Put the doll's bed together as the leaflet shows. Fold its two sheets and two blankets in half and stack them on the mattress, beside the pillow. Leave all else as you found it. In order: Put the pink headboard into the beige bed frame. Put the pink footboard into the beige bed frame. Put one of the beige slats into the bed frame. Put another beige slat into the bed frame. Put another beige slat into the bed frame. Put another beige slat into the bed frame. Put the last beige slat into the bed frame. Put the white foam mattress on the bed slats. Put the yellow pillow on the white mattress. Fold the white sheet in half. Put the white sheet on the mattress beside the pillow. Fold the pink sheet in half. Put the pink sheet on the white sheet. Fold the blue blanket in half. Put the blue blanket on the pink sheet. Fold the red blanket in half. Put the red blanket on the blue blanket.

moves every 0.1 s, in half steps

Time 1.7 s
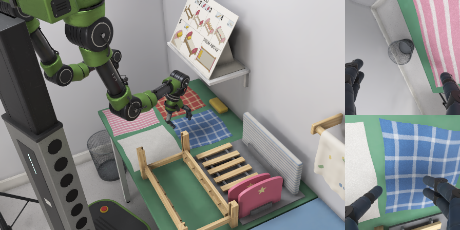C538 R480806632524597510585474545069t500457645i512542647m488542647e428733567 L386809708489594532494532405126t500575645i512426647m488426647e343733639

R494472508510524492500 L477476508515458495500
R492470507510524492500 L478476505515458495500
R489470506511524494500 L478474503513458496500
R489468506511524494500 L477474501513458496500
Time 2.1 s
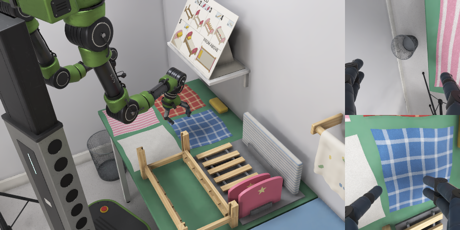C538 R479801633529595512590468531069t500456645i512542647m488542647e425734564 L383805710482591536518539410126t500575645i512426647m488426647e340734635

R489468504511524494500 L479474499511458494500
R488466502511524496500 L478474497511458494500
R486464502511524496500 L479474494510458492500
R484464501512524498500 L479472492510458492500
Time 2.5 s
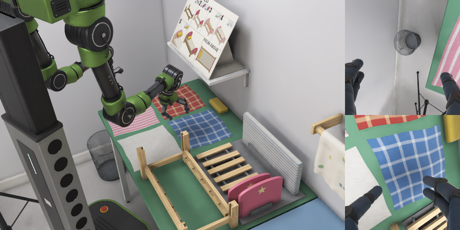C538 R477796634534593513592465516069t500456645i512542647m488542647e422734560 L379801710476590537541544420126t500575645i512426647m488426647e337735631

R482464502512524498500 L480472490508458491500
R481464500513524500500 L480472490508458491500
R481464500513524500500 L481472487505456490500
R480462498511524501500 L483472487505456490500
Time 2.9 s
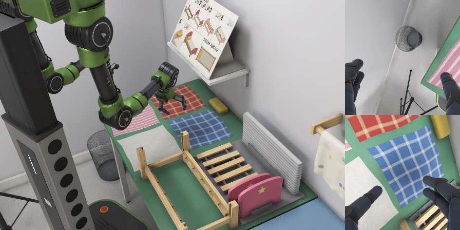C538 R474790635536592515593463500069t500456645i512542647m488542647e419735557 L376796708472590534562544435126t500575645i512426647m488426647e334735627

R478462497511524503500 L484470484505456490500
R476460497511524503500 L486472482504458488500
R475460495512524504500 L487470481504458488500
R473458494512524504500 L487470479502458487500
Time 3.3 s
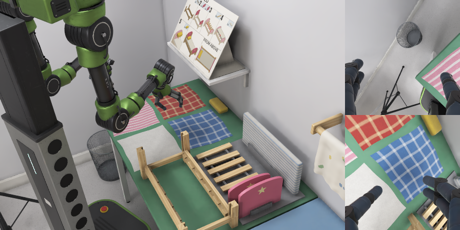C538 R470783634537592515593465485069t500456645i512542647m488542647e417735553 L373791705470591529579541454126t500575645i512426647m488426647e332735623

R473458494513524506500 L489468478502458487500
R470458493513524506500 L491468478499458485500
R470456493513522506500 L492468475499458485500
R468456492513522508500 L494468475499460484500
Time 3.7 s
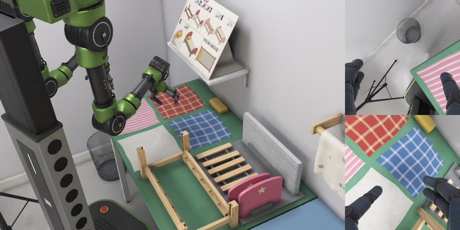C538 R466776634536592517590470470069t500456645i512542647m488542647e414735549 L372786702471593522591534475126t500575645i512426647m488426647e329735619

R468456492511522509500 L496468474499460484500
R465456490512522511500 L498466473498460482500
R465454490512522511500 L498466473496460482500
R463454489513520513500 L499464473496460480500
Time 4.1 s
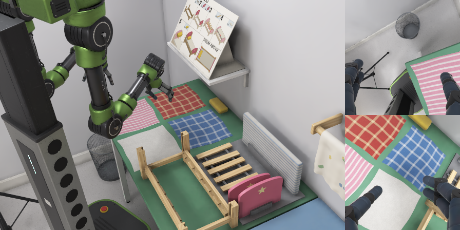C538 R460769632533592519587478456069t500456645i512542647m488542647e411735544 L371781697477596514597524497126t500575645i512426647m488426647e327735615

R463452489513520513500 L501462472496460480500
R460452488513520513500 L503462472496460480500
R460452486511520513500 L505460471493462479500
R460452486511520515500 L508460472492462477500
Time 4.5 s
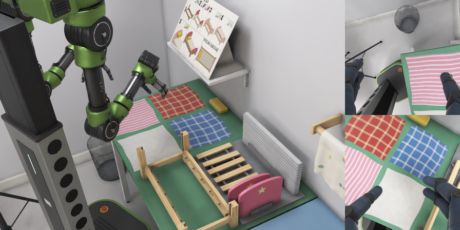C538 R454761631529593522583487445069t500456645i512542647m488542647e408735540 L372775693486599507597513519126t500575645i512426647m488426647e325735610

R462454487511518515500 L508460474493464479500
R465458488511516513500 L506462475494468481500
R470464491510512511500 L506470479494474483500
R479474492507508508500 L503478484496482489500
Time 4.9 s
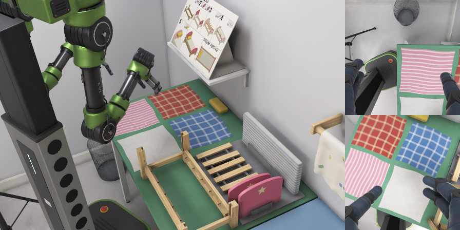C538 R448754629524594525577497437069t500456645i512542647m488542647e406734536 L374769688497600501593503537126t500575645i512426647m488426647e323734606

R485484494504506505500 L503486491497490492500
hold
hold
hold
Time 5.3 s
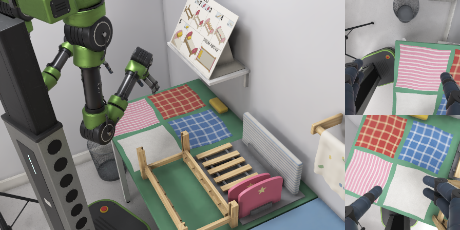C538 R446752629522594526576500435069t500456645i512542647m488542647e406734535 L374767687500600500591500541126t500575645i512426647m488426647e323734605

hold
hold
L497498497
R499498496
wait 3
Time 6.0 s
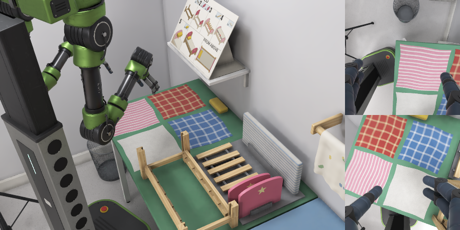C538 R446752629522594526576500435069t500456645i512542647m488542647e406734535 L374767687500600500591500541126t500575645i512426647m488426647e323734605

B500499499
B500493494
B501483485
B501471475
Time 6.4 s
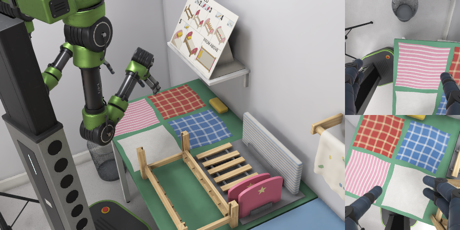C538 R448751626523594525574499433069t500456645i512542647m488542647e407734532 L378767686500600499592500539126t500575645i512426647m488426647e326734604

B501460467
B501451459
B501445453
B501441449
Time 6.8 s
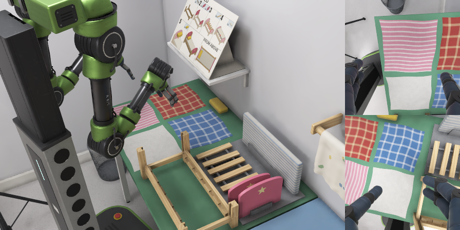C538 R471752600526594522566500425069t500456645i512542647m488542647e418734513 L409767668500600500596500528126t500575645i512426647m488426647e346734594

B500438447
B500438446
B500440448
B501444452
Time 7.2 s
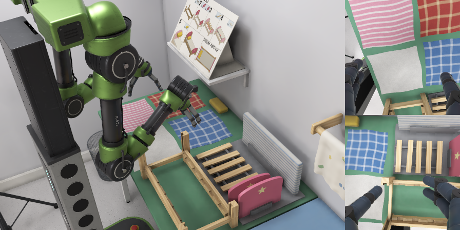C538 R494752564529594518553500415069t500456645i512542647m488542647e428734486 L444767641500600500599500512126t500575645i512426647m488426647e370734578

B501451458
B501459465
B501469473
B501480482
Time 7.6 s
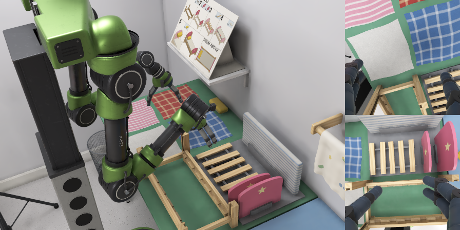C538 R507752536531594515543501410069t500456645i512542647m488542647e432734467 L465767618499600500600501501126t500575645i512426647m488426647e385734565

B500492492
hold
hold
hold
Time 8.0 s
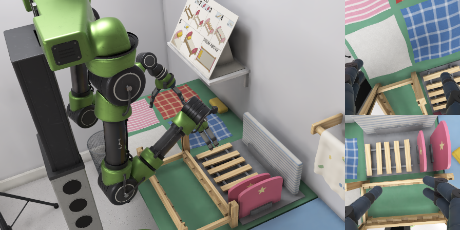C538 R508752534531594514542500409069t500456645i512542647m488542647e433734465 L467767617500600500600500499126t500575645i512426647m488426647e386734563

hold
hold
hold
hold
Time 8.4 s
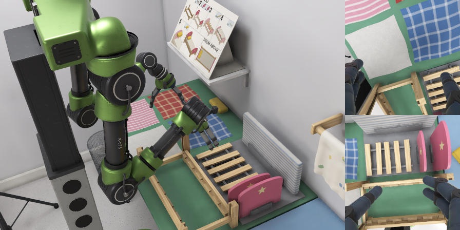C538 R508752533531594514542500409069t500456645i512542647m488542647e433734465 L467767616500600500600500499126t500575645i512426647m488426647e386734563

hold
hold
R505502496t500508500i500492500m500492500
R517506488t500512500i500488500m500488500
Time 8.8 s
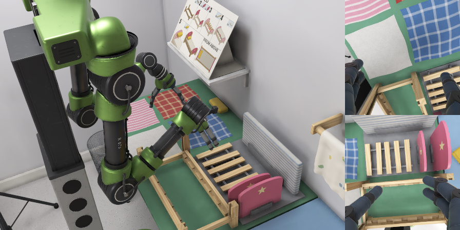C538 R508752534531594514542500409066t500458645i512541647m488541647e433734465 L467767617500600500600500499126t500575645i512426647m488426647e386734563

R537514477t500504500i500497500m500497500
R553520470t500507499i500495499m500495499
R572528462t500503500i500496500m500496500
R582532456t500507499i500494499m500494499
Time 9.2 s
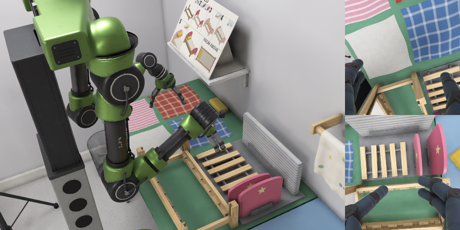C538 R516755529531594515542500409048t500467645i512533646m488533646e435735469 L467767617500600500600500499126t500575645i512426647m488426647e386734563

R589536452t500515497i500488498m500488498
R593536448t500502500i500498500m500498500
R593536448t500496501i500502501m500502501
R593536448
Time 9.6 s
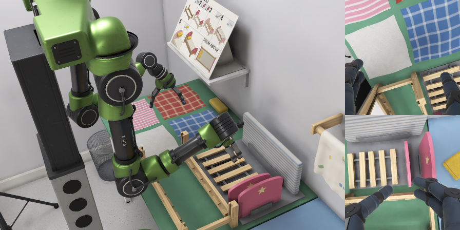C538 R532761521531594515542501409038t500473645i512528646m488528646e443735474 L467767617500600500600500499126t500575645i512426647m488426647e386734563

R591536449t500496501
R591534449
R583532452
R574528457
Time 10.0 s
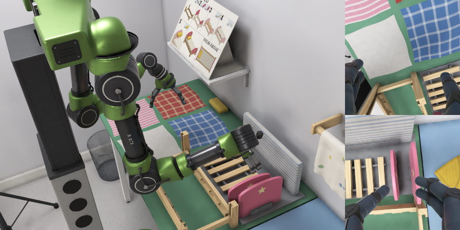C538 R547767512531594515542501409043t500469646i512530646m488530646e454735476 L467767617500600500600500499126t500575645i512426647m488426647e386734563

R555522467
R537514477
R519506487
hold
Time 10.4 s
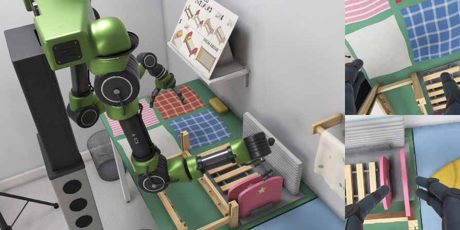C538 R555771508531594515542500409044t500469646i512530646m488530646e460734476 L467767617500600500600500499126t500575645i512426647m488426647e386734563

hold
R498498501
hold
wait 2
R497504499t500504500i500496500m500496500
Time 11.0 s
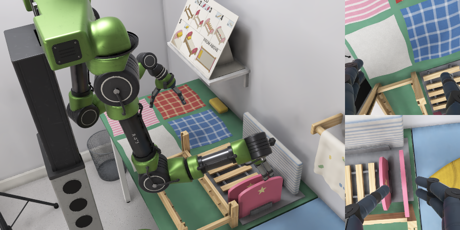C538 R555771508531594514542500409043t500469646i512530646m488530646e461734476 L467767617500600500600500499126t500575645i512426647m488426647e386734563

R497512499t500505500i500495500m500495500
R497524499t500505500
R497536499500498500500t500505500i500495500m500495500
R499548498t500501500i500499500m500499500
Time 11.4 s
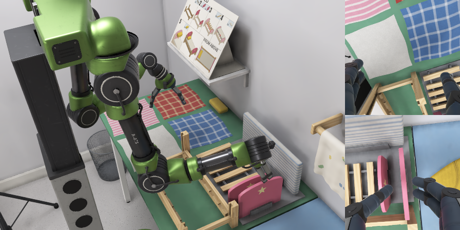C538 R555775508531594514542500409031t500475646i512524646m488524646e460734476 L467767617500600500600500499126t500575645i512426647m488426647e386734563

R499558498t500506498i500495499m500495499
R499562498t500502500i500497500m500497500
R499562498t500505499i500497499m500497499
R497558497t500500501i500500501m500500501
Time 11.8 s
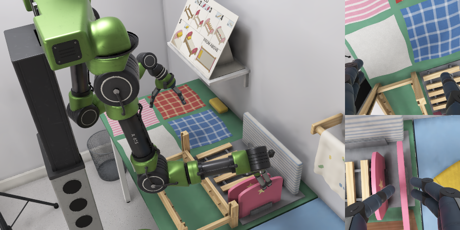C538 R556786507531594515543500410024t500479645i512521646m488521646e460734476 L467767617500600500600500499126t500575645i512426647m488426647e386734563

R497552497t500503499i500497499m500497499
R497540499t500498501i500500501m500500501
R497526499
hold
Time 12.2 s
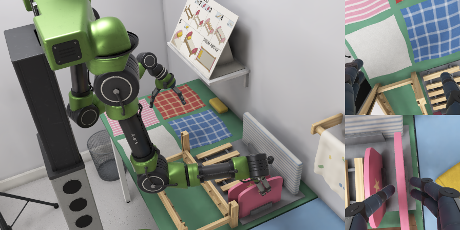C538 R555792507531594515543500410025t500478646i512521647m488521647e460734476 L467767617500600500600500499126t500575645i512426647m488426647e386734563

R497504499
hold
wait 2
Rt500506500i500494500m500494500
hold
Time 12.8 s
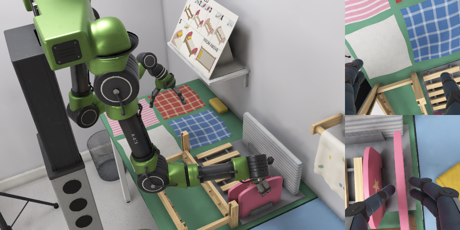C538 R555793507531594515543500410020t500481646i512518647m488518647e460734476 L467767617500600500600500499126t500575645i512426647m488426647e386734563

Rt500506500i500494500m500494500
Rt500506500i500494500m500494500
Rt500506500i500494500m500494500
Rt500506500i500494500m500494500
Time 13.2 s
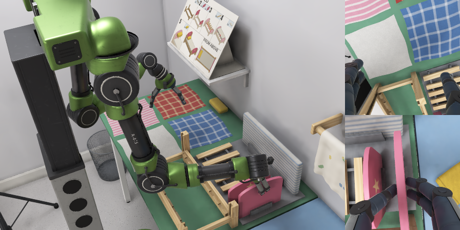C538 R555793507531594515543500410009t500486647i512512648m488512648e460734476 L467767617500600500600500499126t500575645i512426647m488426647e386734563

Rt500505498i500496498m500496498
R500500500t500513493i500489495m500489495
Rt500521488i500483491m500483491
Rt500523487i500482491m500482491
Rt500522488
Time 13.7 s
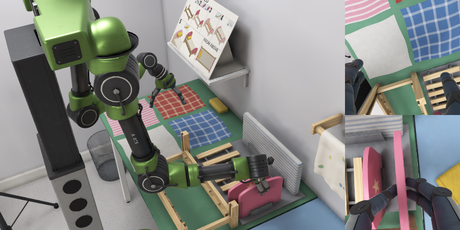C538 R556793507531594514543500410006t500488645i512511647m488511647e460734476 L467767617500600500600500499126t500575645i512426647m488426647e386734563

hold
Rt500521489
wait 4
R498496501
hold
hold
R498486501
R497472499
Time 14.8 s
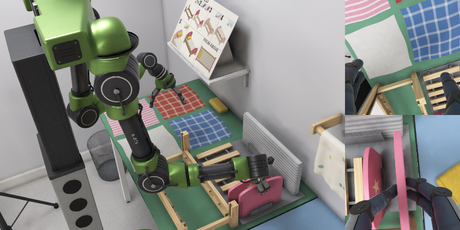C538 R556793507531594514543500409006t500488645i512511647m488511646e460734476 L467767617500600500600500499126t500575645i512426647m488426647e386734563

R497448499
R496428499
R498404501
R496388501
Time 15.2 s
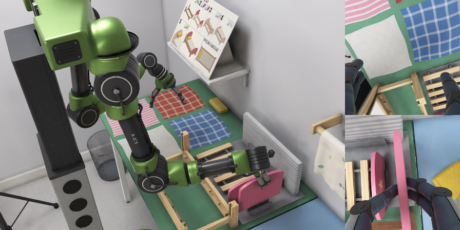C538 R555782507531594515543500410006t500488645i512511647m488511647e460734476 L467767617500600500600500499126t500575645i512426647m488426647e386734563

R496382501
R491384503
R480396511
R465412520
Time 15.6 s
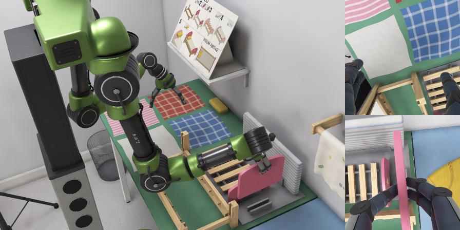C538 R554763508531594515543500409006t500488645i512511647m488511647e462734476 L467767617500600500600500499126t500575645i512426647m488426647e386734563

R444434535
R426454545
R411468557
R402478562
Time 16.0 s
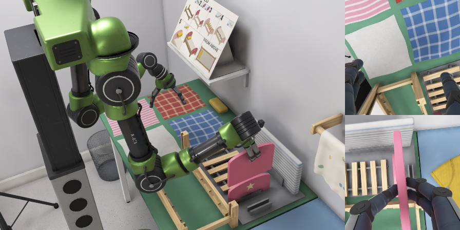C538 R544754515531594514542500409006t500488645i512511647m488511647e456735476 L467767617500600500600500499126t500575645i512426647m488426647e386734563

R399482565
R399484565
R399486565
R397486565
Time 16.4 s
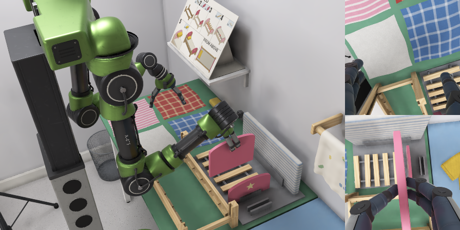C538 R527752526531594514542499409006t500488645i512511647m488511647e445735474 L467767617500600500600500499126t500575645i512426647m488426647e386734563

R397486565
R397484565
R397484565
R397486565
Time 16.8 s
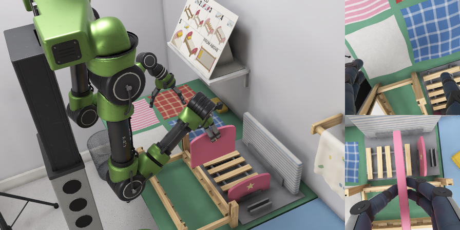C538 R511749538531594514542499409006t500488645i512511647m488511647e438735469 L467767617500600500600500499126t500575645i512426647m488426647e386734563

R397486565
R397486564
R397484564
R397484564
